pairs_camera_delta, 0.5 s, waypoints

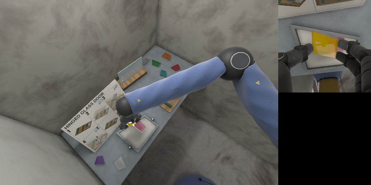R -55 198 889, 4 48 88, 78 -56 27, 48, tips 0 -35 176, 15 36 178, -15 35 178. Base. Camera 990, -4 -48 -88

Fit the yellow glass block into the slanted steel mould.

position x=-41 y=+70 z=+26 rotation rx=-0.7 ry=-4.3 rz=-7.2 grip=-15 thumb thumb_x=+0 thumb_y=+18 thumb_z=-5 index index_x=+0 index_y=-14 index_z=-3 middle middle_x=+0 middle_y=-14 middle_z=-3 | base forward=+0 left=+0 turn_left=+0.0
